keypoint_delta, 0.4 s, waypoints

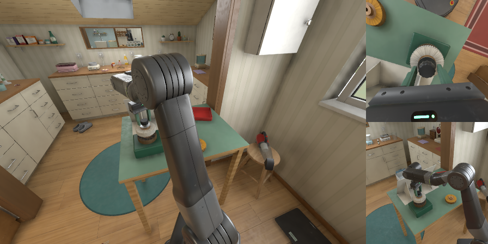R -208 409 597, 0 100 0, -73 0 -68, 52. Base. Camera 613, 0 57 82, 100 0 0

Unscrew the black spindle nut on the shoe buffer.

R500500500519499441482500559 B500500500
